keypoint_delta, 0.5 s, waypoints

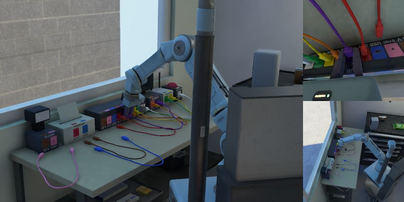R -103 608 1761, -22 96 19, -64 0 -77, 19. Base. Camera 651, 0 29 96, 100 -1 0

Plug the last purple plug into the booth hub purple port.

R489500508486500485510500514 B500500500
